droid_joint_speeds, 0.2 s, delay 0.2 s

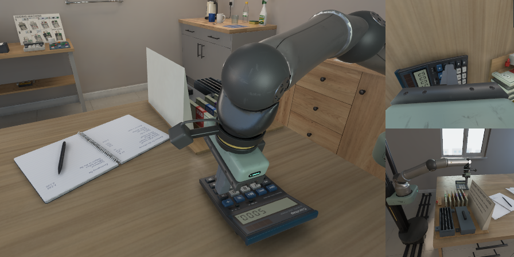R joints -161 -65 -120 50 -65 93 26, 724 -33 43, -2 -26 -97, -6 -96 26, 0. Torso joints 462. Base. Camera 916 251 350, -38 -79 -49, -90 44 -1

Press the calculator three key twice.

[0.01, -0.02, -0.01, 0.05, -0.01, -0.04, 0.03, 1.00, 0.000, 0.000, 0.000, 0.00]
